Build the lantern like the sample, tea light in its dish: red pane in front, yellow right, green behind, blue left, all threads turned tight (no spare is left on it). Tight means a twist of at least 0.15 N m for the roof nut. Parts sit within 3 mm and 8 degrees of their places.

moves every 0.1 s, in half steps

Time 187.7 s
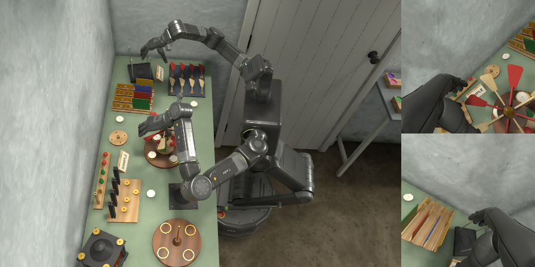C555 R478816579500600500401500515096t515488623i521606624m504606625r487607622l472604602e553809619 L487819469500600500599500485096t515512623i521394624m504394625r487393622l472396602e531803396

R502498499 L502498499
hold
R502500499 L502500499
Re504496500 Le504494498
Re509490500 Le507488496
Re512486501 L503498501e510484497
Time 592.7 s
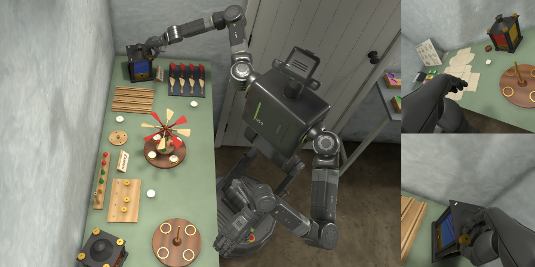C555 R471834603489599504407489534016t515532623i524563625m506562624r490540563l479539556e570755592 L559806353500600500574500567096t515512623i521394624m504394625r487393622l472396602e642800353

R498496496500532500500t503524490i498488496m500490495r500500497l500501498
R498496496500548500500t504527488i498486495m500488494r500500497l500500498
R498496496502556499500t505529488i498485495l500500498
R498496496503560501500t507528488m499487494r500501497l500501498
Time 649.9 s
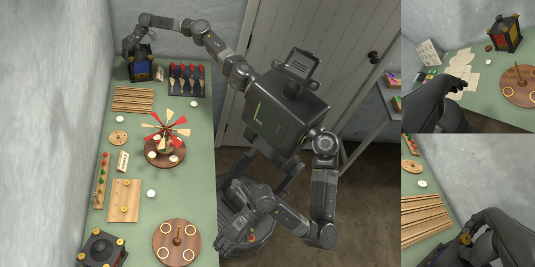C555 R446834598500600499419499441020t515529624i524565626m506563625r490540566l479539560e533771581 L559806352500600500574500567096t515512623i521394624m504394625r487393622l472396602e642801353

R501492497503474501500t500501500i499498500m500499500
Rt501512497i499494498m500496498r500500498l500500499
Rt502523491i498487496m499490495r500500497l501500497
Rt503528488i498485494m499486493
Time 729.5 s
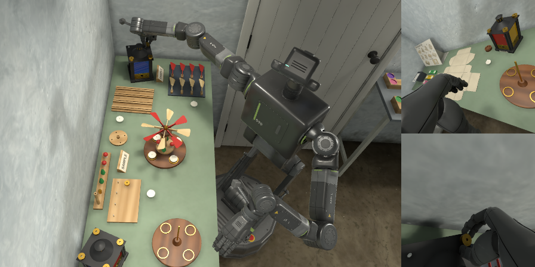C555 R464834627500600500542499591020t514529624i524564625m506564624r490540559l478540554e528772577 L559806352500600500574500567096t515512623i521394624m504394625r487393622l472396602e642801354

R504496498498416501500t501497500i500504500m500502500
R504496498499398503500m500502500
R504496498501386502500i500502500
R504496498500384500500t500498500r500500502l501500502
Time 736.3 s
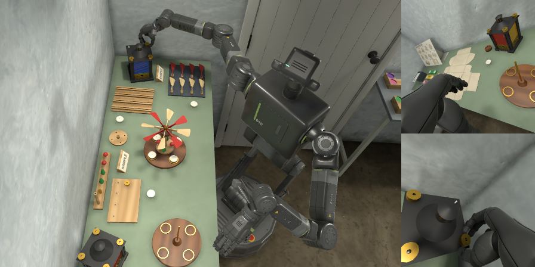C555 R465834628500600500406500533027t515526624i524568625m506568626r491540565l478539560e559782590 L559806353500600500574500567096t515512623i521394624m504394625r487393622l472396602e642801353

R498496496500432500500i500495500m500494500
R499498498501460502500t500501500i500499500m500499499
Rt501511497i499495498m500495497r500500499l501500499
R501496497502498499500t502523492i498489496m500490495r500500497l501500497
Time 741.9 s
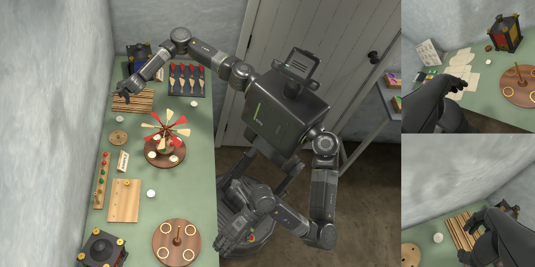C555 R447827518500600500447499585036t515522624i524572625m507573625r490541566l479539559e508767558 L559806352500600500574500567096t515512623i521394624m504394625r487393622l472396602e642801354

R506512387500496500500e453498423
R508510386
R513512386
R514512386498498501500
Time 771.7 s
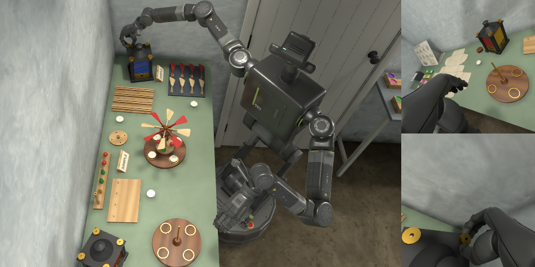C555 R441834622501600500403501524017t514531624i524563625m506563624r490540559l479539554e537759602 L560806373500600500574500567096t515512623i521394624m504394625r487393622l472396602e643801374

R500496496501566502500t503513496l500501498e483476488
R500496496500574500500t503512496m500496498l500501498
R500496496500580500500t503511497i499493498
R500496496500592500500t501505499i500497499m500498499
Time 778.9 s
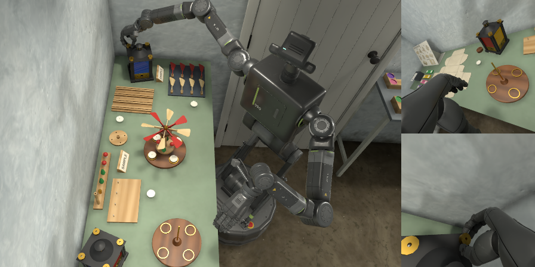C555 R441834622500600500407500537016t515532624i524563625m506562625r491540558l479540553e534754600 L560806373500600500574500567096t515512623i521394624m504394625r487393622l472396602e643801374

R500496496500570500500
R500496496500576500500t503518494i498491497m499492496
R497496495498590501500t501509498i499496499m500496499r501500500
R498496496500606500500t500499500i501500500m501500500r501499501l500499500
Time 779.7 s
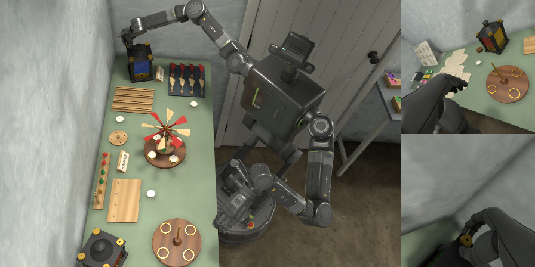C555 R440834621500600500438500578022t514529624i524565625m506565626r491539558l478540552e528753596 L559807372500600500574500567096t515512623i521394624m504394625r487393622l472396602e642801374

R504496500500420500500i500502500m500503499
R500496500500428500500t500498500
R498498501500434500500
R500498500500438500500r499500503l501500502
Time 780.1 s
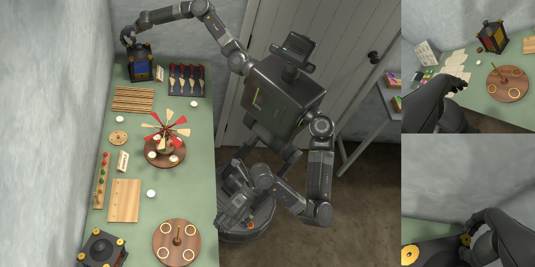C555 R440834621500600500407500537026t514527624i524567625m506568625r491539558l478540552e533753600 L560806373500600500574500567096t515512623i521394624m504394625r487393622l472396602e643801374

R502498499500438500500t500499500i500501500l501500505
R504498498500436500500t501504501i499497501m500496501r499501508l500500507
R501498497500432500500
Ri500496500m500496500l500500503
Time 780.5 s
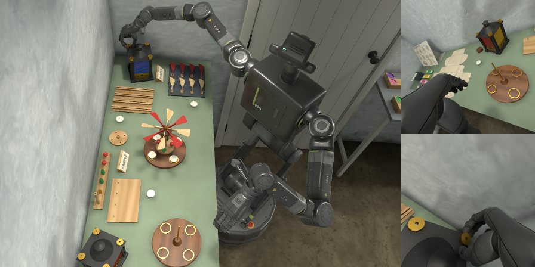C555 R441834622501600499400501494022t515529625i524566626m506565626r490540565l479539559e535763602 L560806373500600500574500567096t515512623i521394624m504394625r487393622l472396602e642801374

R500496496501510502500t500503499i500497499m500499499
R503496496502550499500t501510497i499495498m500497498r500500498l501500498
R503494496500562500500t501512496m500496498r500500497
R500496496501564502500t502515495i499492498m499494498l501500497
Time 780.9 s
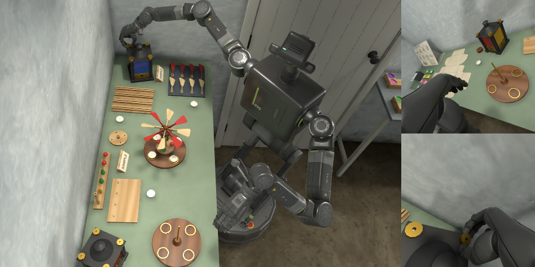C555 R441834622501600500401501514018t514532624i524565625m506563624r490540564l479539558e535758602 L560806373500600500574500567096t515512623i521394624m504394625r487393622l472396602e643801374

R500496496501564502500t503516494i499490497m499493497r500500497l501500497e482456482
R500494496501562502500t503516494r500500497
R498494496498566501500l500500498
R498494496498574501500t505519493i498489496m500493497r500500497l500500498
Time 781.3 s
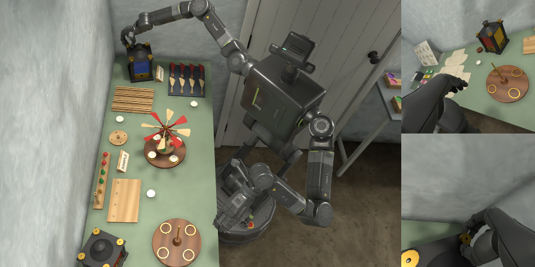C555 R441834621500600500416500555016t513532623i524564625m506562624r490540561l479539555e531751598 L560806373500600500574500567096t515512623i521394624m504394625r487393622l472396602e642801374

R498494496500584500500t503512496i499493498m500495498r500500499l500500499
R498494496500598500500t501502500i500499500m500499500r500500501l500500501
R498494496500578500500t500499500i500501500m500501500
R501496497500502500500t501499500i500503500m500502500
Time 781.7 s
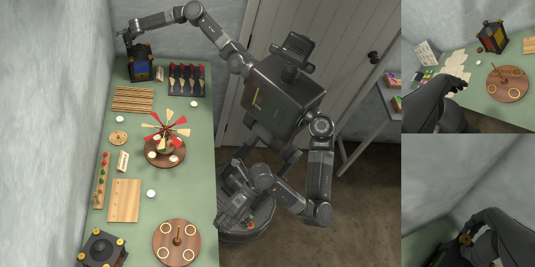C555 R440834621500600500461500592018t512530624i524564625m506563624r490540561l479539555e524756594 L560806373500600500574500567096t515512623i521394624m504394625r487393622l472396602e642801374

R501496497500430500500t501499500i500503500m500502500
R504494500500410500500i500503500m500502500
R504496500498418501500
R502498499498428501500
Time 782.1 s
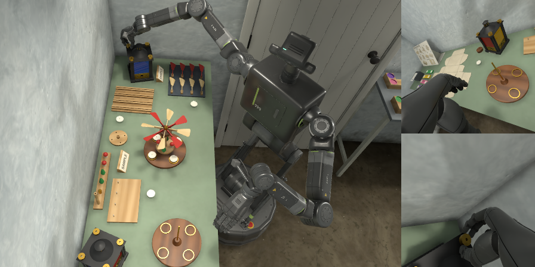C555 R441834621501600500421501561023t513529624i524567625m506566624r490540562l479540555e530750597 L560806372500600500574500567096t515512623i521394624m504394625r487393622l472396602e643801374

R500498500501434502500
R500498500501438502500
R503498501502438499500t500500499
R502498499500436500500t502503500i500498500m501499501r500500505l500499504
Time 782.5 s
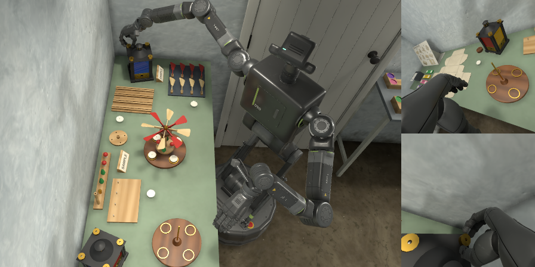C555 R440834622500600500402500522023t513529624i524568625m506566624r490540562l479540555e535756601 L560806373500600500574500567096t515512623i521394624m504394625r487393622l472396602e642801374

R501498497500432500500i500496501m501497501
R500496496500442500500
R500496496502488499500t500499500i499500500m499500500
R500496496502536499500t501512497i499495498m499495498r500501498l500501499
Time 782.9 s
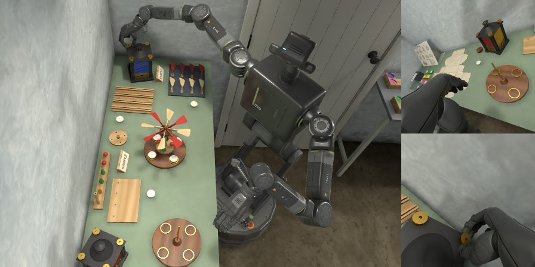C555 R440834622501600499401500489020t515529624i524565626m506564625r490540566l478539559e534764601 L560806373500600500574500567096t515512623i521394624m504394625r487393622l472396602e642801374

R503496496502562499500t502524491i498490496m499490495r500500497l501501497
R502494495501564502500t502524491m500490495r500500497
R500494496499562503500t503519493m500493497r500500497l501501497
R498494496499562503500t503519494i498489497m500492497r500500497
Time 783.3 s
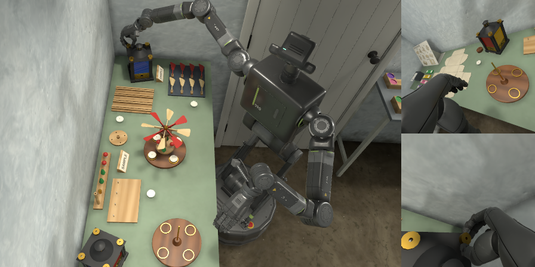C555 R441834622501600500405501531016t514533623i524565625m506562624r490540563l479540556e534753600 L560806373500600500574500567096t515512623i521394624m504394625r487393622l472396602e642801374

R498494496501566502500r500500497l500500498
R498494496500572500500t504522492i498488496m500491496r500500497l500500498
R498496496500578500500t503518494i499490497m500492497
R498496496498592501500t501507498i499497499m500497499r500501500l500501500
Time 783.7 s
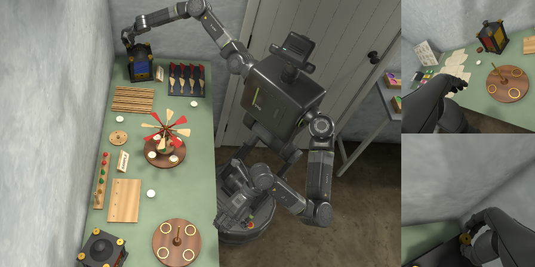C555 R441834621501600500430501572015t513533624i524564625m506562624r490540559l479540554e528749595 L560806373500600500574500567096t515512623i521394624m504394625r487393622l472396602e642801374

R498494496501596502500t501500500i500501500m500501500r500500502l500500501
R499496498501536502500t501499500i499502500
R502496499500454500500t502498500i500503500m500502500e522480513
R504496500499412498500t502498500i500503500m500502500
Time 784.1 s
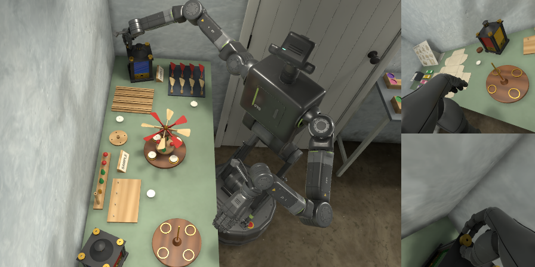C555 R440834621500600500448500585021t513530624i524566625m505564625r490540561l479540555e526752594 L559807372500600500574500567096t515512623i521394624m504394625r487393622l472396602e642801374

R504496500500414500500t501498499i500503500m500503499
R503498501500424500500i500501500m500502499
R500496500500432500500t500499500m500501500
R500496500500436500500t501498501r500500502l500500502
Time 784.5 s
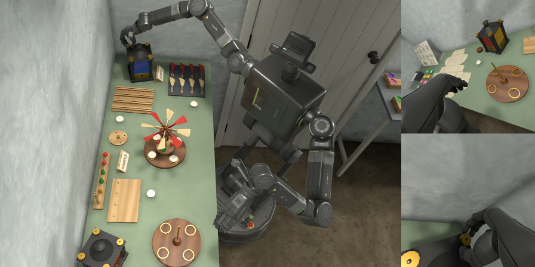C555 R441834621501600500413501550025t514528623i524568625m506567624r490540561l479540555e531750598 L560806372500600500574500567096t515512623i521394624m504394625r487393622l472396602e643801374

R502498499500438500500t501498501m501501501
R502498499500438500500t501499501r500500504l500499505
R501498497500434500500t501504500i500496500m501496500
R501498497500432500500m500496500
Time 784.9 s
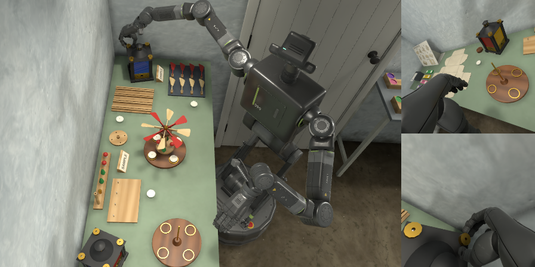C555 R441834622501600500400501504026t515527624i524567625m507567625r490540565l478539559e535760602 L560806373500600500574500567096t515512623i521394624m504394625r487393622l472396602e642801374

R500496496501448502500t500505500i500496500m500496500
R499496494501472502500t500501500i499500500m499500500
Rt501511497i499496499m500496498r500500499l501500499
Rt502522492i499490497m499491496r500500497l501500497
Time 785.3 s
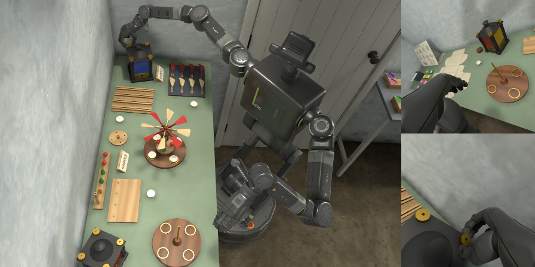C555 R440834622500600500402500480020t515530624i523565625m506564625r490540566l479539560e533765601 L560806373500600500574500567096t515512623i521394624m504394625r487393622l472396602e643801374

R501496497t502518494i499492498m500493497
R501496497500510500500t503520493i499491497m500492497r500500497l501500497
R501496497500534500500i498491497m500492497r500500497l501500497
R501496497502556499500t503522492i498489496m499490496
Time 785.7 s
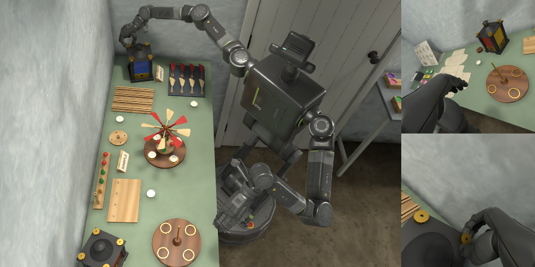C555 R440834622500600500401500489016t514532624i524564625m506562624r491540562l480539556e534763601 L560806373500600500574500567096t515512623i521394624m504394625r487393622l472396602e643801374

R501494497502564499500r500500497l500500498
R500494496500564500500t503522492r500500497l500500498
R500496496499564503500
R500496496499564503500i499489497r499501498l500501498
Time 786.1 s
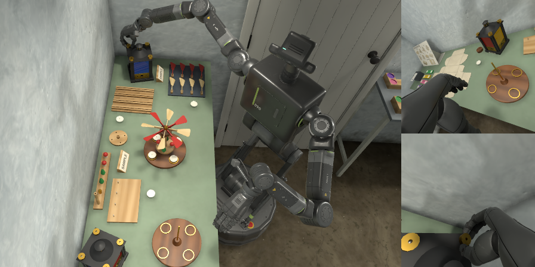C555 R441834622501600500404501527016t514532624i523563625m505562624r491540559l479539554e533752599 L560806373500600500574500567096t515512623i521394624m504394625r487393622l472396602e643801374

R500494496498564501500t504523492
R500496496500570500500t504524491i499488496m500490496
R498496496500576500500t503519494i499491497m500492497r500501499
R498496496500592500500t501507498i499497499m500497499r500501500
